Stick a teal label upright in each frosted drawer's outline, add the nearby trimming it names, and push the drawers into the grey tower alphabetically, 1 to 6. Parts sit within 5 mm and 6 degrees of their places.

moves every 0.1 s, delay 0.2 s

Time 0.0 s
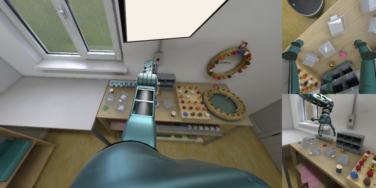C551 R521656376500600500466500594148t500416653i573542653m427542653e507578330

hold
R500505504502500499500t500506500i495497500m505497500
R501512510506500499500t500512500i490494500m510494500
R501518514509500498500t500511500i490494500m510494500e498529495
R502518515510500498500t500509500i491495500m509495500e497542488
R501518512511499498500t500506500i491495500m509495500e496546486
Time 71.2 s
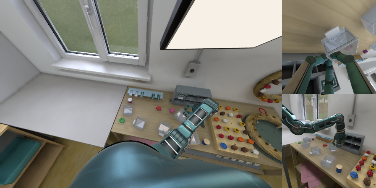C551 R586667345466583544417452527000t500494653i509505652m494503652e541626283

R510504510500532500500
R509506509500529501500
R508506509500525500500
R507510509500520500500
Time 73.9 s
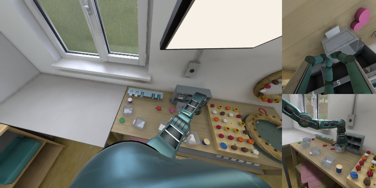C551 R597679360503584554464451579004t500492653i512507653m492505652e544615295

Rt500493500i504502500
Rt500498500i501500500
R500498499i498499501
R500494497i497498500
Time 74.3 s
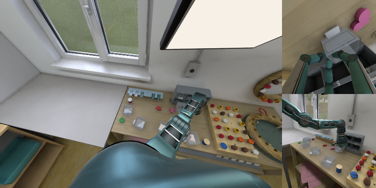C551 R597679360503584554464451579016t500483652i516509652m487507652e544615296

R500489496
R498483495
R494480494500501500500
R482482497502504499500
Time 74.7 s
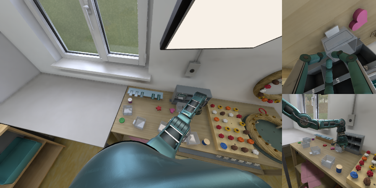C551 R597677359503584554464451579014t500484652i514508652m487508652e543616295

R468485502504508497500
R457489507508515494500
R452493509512522492500
R450495510514526491500
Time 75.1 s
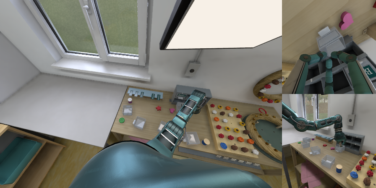C551 R588668359511582557469448580014t500484652i513508652m487508652e532628290

R451495511515527491500
R452495512515526491500
R454496513514526491500
R458496513513524491500
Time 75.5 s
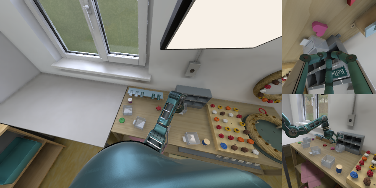C551 R568666363543566562491435575014t500484652i513508652m487508652e513638284

R461496512512522492500
R465496510511519493500
R468496509510516495500
R472497508507511496500
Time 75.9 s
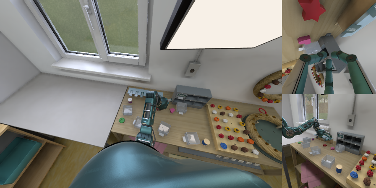C551 R551663368571547553506422562014t500484652i513508652m487508652e501639286

R476497507504507498500
R482497505502504499500
R487498504
R493499503
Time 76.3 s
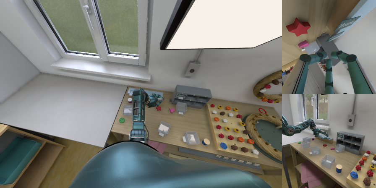C551 R539662371580539545510416554014t500484652i513508652m487508652e496637290

hold
hold
R501505502499500500500t500497500i503502500m497502500
R502511505497500501500t500491500i508505500m492505500
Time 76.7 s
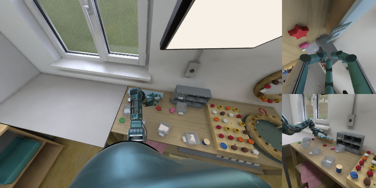C551 R537661372581539545511416554014t500484652i513508652m487508652e495636290

R502515507495500501500t500489500i510506500m490506500
R502515508495500501500
R502513510496500501500
R502509512497500501500
